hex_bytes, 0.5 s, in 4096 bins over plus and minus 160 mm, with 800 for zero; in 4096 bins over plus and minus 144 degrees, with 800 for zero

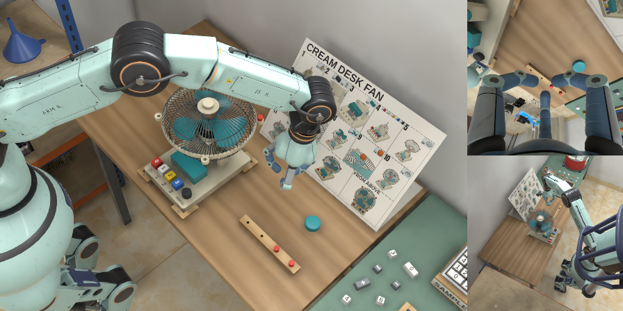R 118 1022 668, -17 98 -6, 78 10 -62, 23, tips 0 -20 132, 17 10 132, -17 10 133. Base. Camera 1168, 0 81 58, 100 0 0

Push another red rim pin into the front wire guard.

421AD9B447D77EE70BD56800800800800800800800800800800800800
